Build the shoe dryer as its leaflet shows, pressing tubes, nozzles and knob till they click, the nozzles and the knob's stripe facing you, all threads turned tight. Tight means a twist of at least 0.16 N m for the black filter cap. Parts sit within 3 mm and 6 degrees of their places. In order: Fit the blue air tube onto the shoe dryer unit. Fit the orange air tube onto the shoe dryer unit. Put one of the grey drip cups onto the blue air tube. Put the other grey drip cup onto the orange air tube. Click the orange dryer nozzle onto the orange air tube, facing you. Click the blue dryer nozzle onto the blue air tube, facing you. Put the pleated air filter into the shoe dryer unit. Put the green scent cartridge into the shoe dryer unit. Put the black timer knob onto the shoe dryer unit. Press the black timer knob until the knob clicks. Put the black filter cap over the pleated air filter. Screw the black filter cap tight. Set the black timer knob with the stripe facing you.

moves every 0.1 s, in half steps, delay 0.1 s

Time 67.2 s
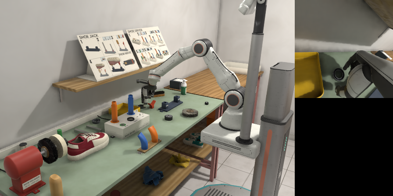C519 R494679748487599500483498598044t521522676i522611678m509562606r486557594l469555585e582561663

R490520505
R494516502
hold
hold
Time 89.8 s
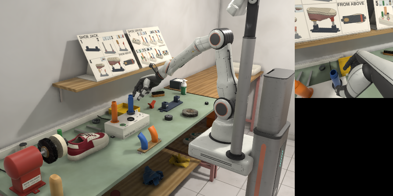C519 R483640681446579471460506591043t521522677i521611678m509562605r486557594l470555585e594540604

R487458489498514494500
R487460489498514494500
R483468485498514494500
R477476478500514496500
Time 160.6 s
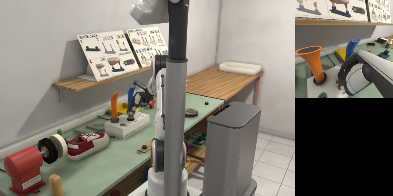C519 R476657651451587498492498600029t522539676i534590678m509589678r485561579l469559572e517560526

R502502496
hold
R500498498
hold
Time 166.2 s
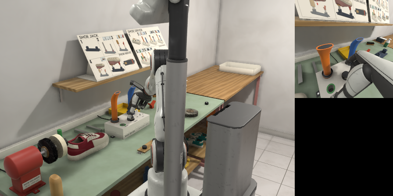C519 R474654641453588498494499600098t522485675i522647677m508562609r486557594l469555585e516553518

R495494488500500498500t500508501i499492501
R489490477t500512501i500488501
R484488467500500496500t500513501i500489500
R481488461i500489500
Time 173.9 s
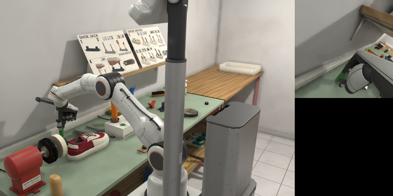C519 R377667618482598507511495599007t521546676i522586678m510563590r486559581l469559573e464575515

R602478501516508505500m500501499r500502499
R604480503514508503500
R602482509514510501500
R599476515514510501500
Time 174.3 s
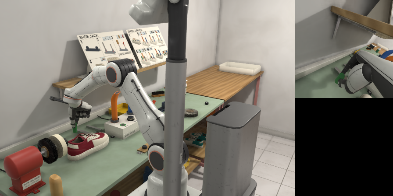C519 R398662619479596519517485597008t522546676i522586678m509564589r486561580l469559572e477560509

R595466522514510501500
R588456526514512501500
R580446527510514501500
R575438525506514500500
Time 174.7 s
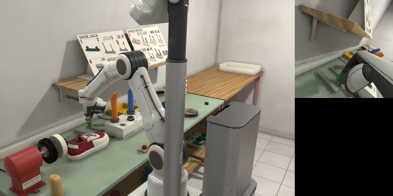C519 R419655624479593531524475594008t522546676i522586678m510564589r486561580l469559572e487552505

R572442505502514498500
R573454483496514498500
R578470465492512497500
R585486458486510497500
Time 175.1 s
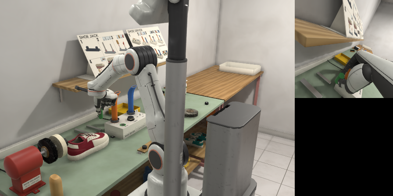C519 R435643625482592534534473590008t522546676i522586678m510564589r486561580l469559572e495547499

R586502470482510499500
R585514494480508499500
R576526527480506499500
R569532555480506501500
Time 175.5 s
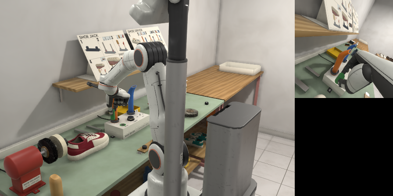C519 R454643619485596525540483590008t522546676i522586678m510564589r486561580l469559572e503543493

R556532568480504503500
R542526569484502503500
R526516554492502501500
R516508533498502500500
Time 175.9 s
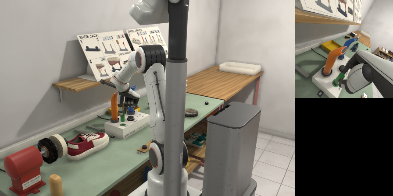C519 R466650632483598511542497591008t522546676i522586678m510564589r486561580l469559572e503548506

R507502514500500500500
R502498502
hold
hold
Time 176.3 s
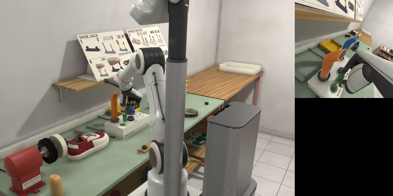C519 R468652637483598509543499590008t522546676i522586678m510564589r486561580l469559572e503550510

hold
hold
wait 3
R500498496
hold
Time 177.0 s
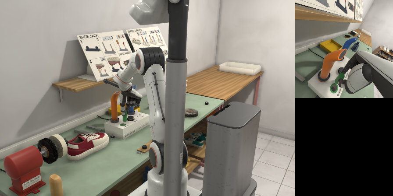C519 R468652637483598509543499590008t522546676i522586678m510564589r486561580l469559572e503550510

hold
hold
R497496490500500498500
R489498479
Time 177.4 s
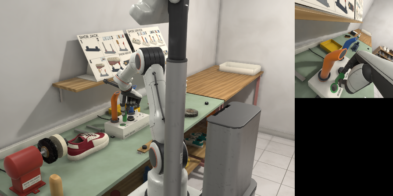C519 R468652636483598509543499590008t522546676i522586678m510564589r486561580l469559572e503550510

R484500469502500498500
R486502465
R490506475
R497510490
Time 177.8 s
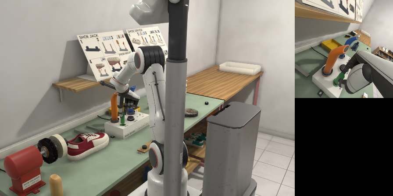C519 R465652630485598510543497590008t522546676i522586678m510564589r486561580l469559572e502548506

R502510498
R504508500
R502508498
R502510498
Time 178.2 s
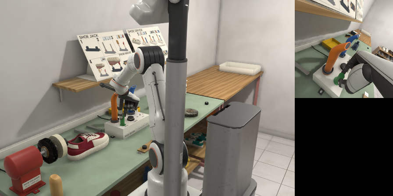C519 R465655630485598510543498590008t522546676i522586678m510564589r486561580l469559572e502548506

R502510498
R502510498
R500510496
R500510496
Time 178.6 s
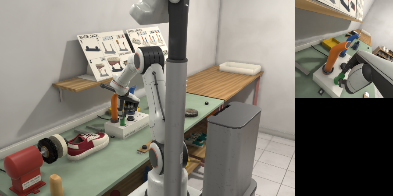C519 R465656630484598510542497590007t522547676i522586678m510564589r486561580l469559572e502549507

hold
hold
R500502498500500498500
R500494498
R498494498498500496500
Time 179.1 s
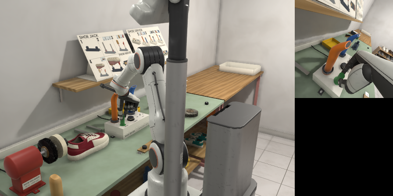C519 R465656630485598510542497590008t522547676i522586678m510564589r486561580l469559572e502549507

R498494500498500496500
R498496500498500496500
R500498500500500496500
R498498500500500496500
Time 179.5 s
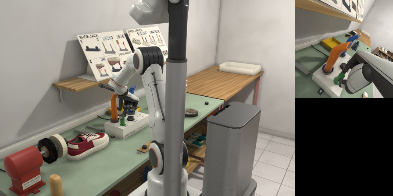C519 R464655630488599509543497590008t522546676i522586678m510564589r486561580l469559572e501549507

R498496500498500496500
R498496500498500496500
R500498500500500496500
R500498500500500496500
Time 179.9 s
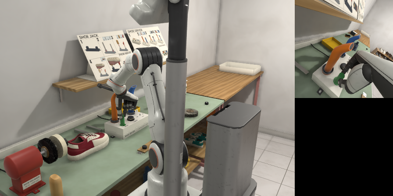C519 R464655631491599508542497591008t522546676i522586678m510564589r486561580l469559572e500550508

R500498498498500496500
R498500498498500496500
R498502500
R500506500500500498500
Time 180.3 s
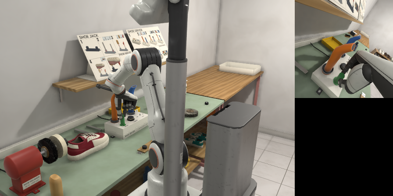C519 R464655631494600507542496591008t522546676i522586678m510564589r486561580l469559572e499550509

R500510498
R500512496
R502508498
R502504498
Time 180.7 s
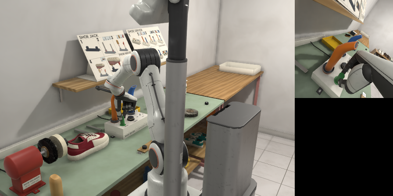C519 R464658631495600507542496591008t522546676i522586678m510564589r486561580l469559572e498551510

hold
hold
hold
R502510498t503523493i504474490
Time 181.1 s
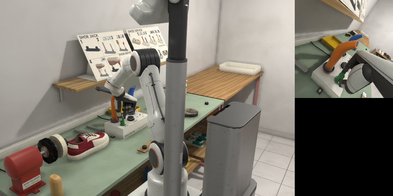C519 R464658631495600507542496591008t522546676i522586678m510564589r486561580l469559572e498551510

R502522498t503524492i505473489
R500532498
R500534498t503525492
R500532498
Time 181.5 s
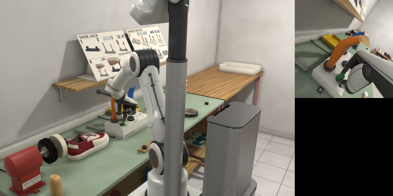C519 R464664631495600507542496590008t521546676i523585678m510564589r486561580l469559572e498552512

R498524498
R498520498
R498520498t503526491i504474490
hold
hold
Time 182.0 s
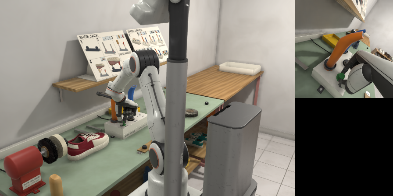C519 R464666631494600508542495590008t521546676i523585678m510564589r486561580l469559572e497553513

R500508498
R500500496t502520494i502480493
R500498496t501507498i501493498
Rt500499500i500501500
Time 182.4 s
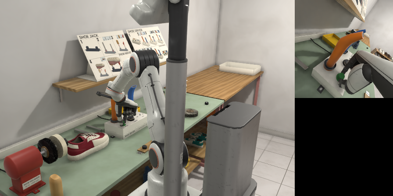C519 R464665631495600507542496590008t521545676i523585678m510564589r486561580l469559572e497553513

Rt500499500
Rt500498500i500501500
Rt500498500i500501500
Rt500495500i499505500m500499502r500499502l500499502
Ri499506499m500501505r500500505l500500504
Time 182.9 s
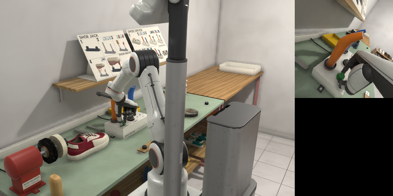C519 R464666630495600507542496591012t521543676i523588678m510564589r486561580l469559573e497553512

Rt501495501i499505500m499499507r500498505l500498504
Rt501496501i499502500m499498511r500495506l501497508
R502496498t501496501r500497506l501498506
R502486498m500501505r500498505l500501504
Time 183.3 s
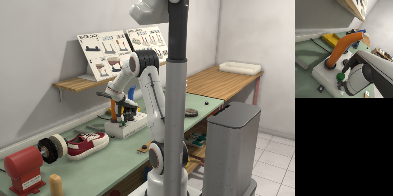C519 R464665630495600507542496591019t521538677i522595678m509562599r486557587l469556580e497553512

R504474496500502500500t500499500m500500503l501500503
R513462493502506502500t500502500m500500503r500500503
R525460490502512502500t500499500i500503500
R539474489502520504500t500497500i500505500m500500502r500501502
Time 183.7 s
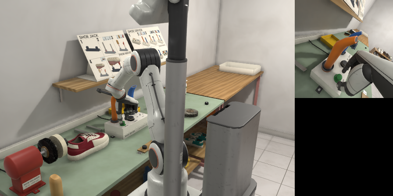C519 R466660630494599508545495589020t522537677i522595678m509562604r486556592l470556584e498551510

R551498487502526504500r500501502
R561514486502530504500i499503500l500500501
R563518484504534504500
R561518484504532504500
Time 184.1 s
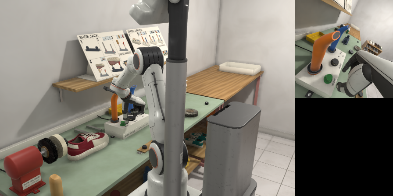C519 R477660627492599511563496578026t521533677i522600678m509562605r486557594l470556585e501549508

R555518484504530504500
R541512489502522502500
R522506493500512500500
R510502497500506500500
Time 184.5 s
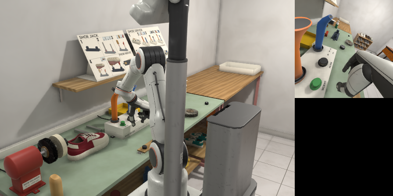C519 R488663625491598515577497564026t521533677i521600678m509562605r486557594l470556585e503549508

hold
hold
hold
B500498500
B500494500
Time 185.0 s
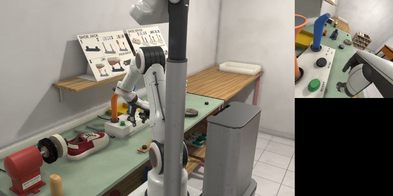C519 R488664625492598515578497563026t521533677i521600678m509562605r486557594l470556585e503549508

B501488500
B501482500
R502500500 B501476500
B501470500
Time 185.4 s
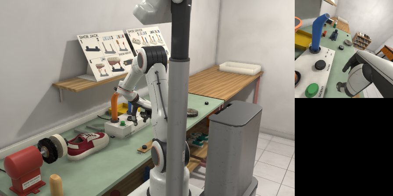C519 R491663629492598515578497563026t521533677i521600678m509562605r486557594l470556585e506549512

B502464500
B502458500
B502453499
B502448499
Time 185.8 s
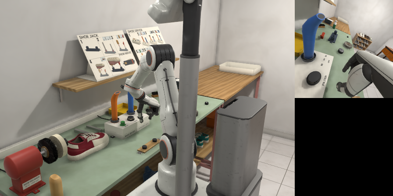C519 R500663641492598515578497563026t521533677i521600678m509562605r486557594l470556585e515549524

B503445500
B503441500
B503438500
B503434500
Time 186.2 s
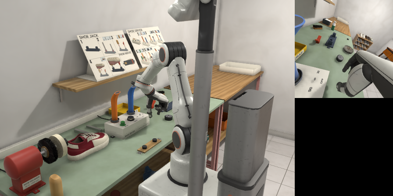C519 R515664661492599515578497563026t521533677i521600678m509562605r486557594l470556585e529549544

B503431500
B503430499
B503429499
B503428500
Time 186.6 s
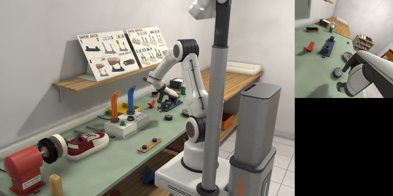C519 R533664685492599515578497563026t521533677i521600678m509562605r486557594l470556585e547549568

B503428500
B504428499
B504429499
B503430500
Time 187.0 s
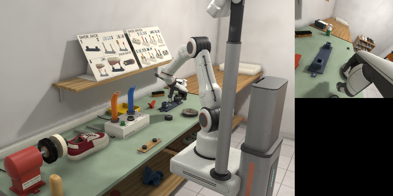C519 R552664711492599515578497563026t521533677i521600678m509562605r486557594l470556585e566549594

B503433500
B503435500
B503438500
B503441499
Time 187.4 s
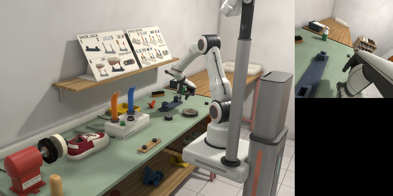C519 R569664735492599515578497563026t521533677i521600678m509562605r486557594l470556585e584549618

B502444499
B502449500
B502454500
B502459500
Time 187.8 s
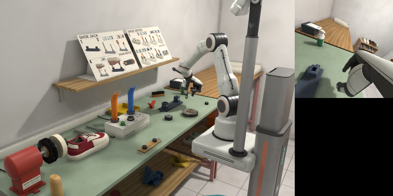C519 R585664755492599515578497563026t521533677i521600678m509562605r486557594l470556585e599549638

B502464500
B501470500
B501476500
B501482500
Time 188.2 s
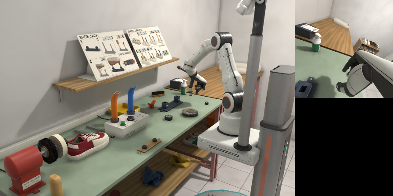C519 R594664768492599515578497563026t521533677i521600678m509562605r486557594l470556585e608549651

B501488500
B500494500
hold
hold
